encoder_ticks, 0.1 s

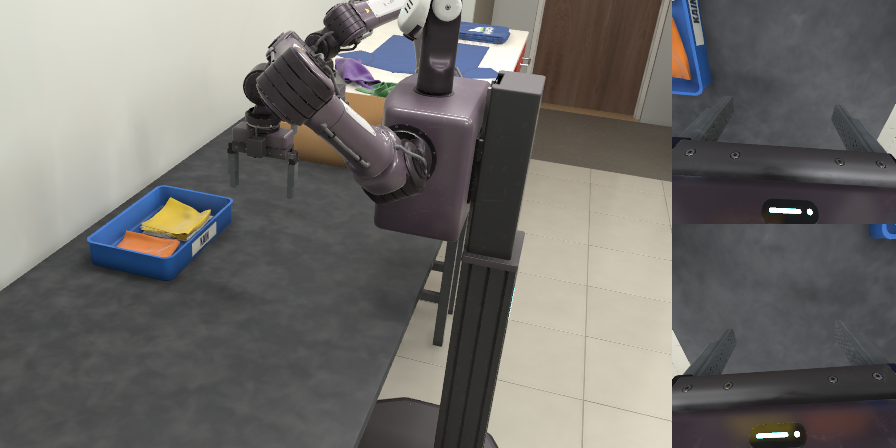R joints 154 44 -120 131 -75 44 80, 345 -170 232, 0 0 -100, 100 1 0, 110. L joints 151 45 -118 131 -78 43 80, 345 170 233, 0 0 -100, -100 0 0, 110. Torso joints 634. Base. Camera -175 1429 845, 25 -86 -45, -95 -30 6
3798,2553,677,3537,1192,2545,2956,110,3771,2560,709,3533,1163,2538,2957,110,634,0,0,2048

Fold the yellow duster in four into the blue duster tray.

done
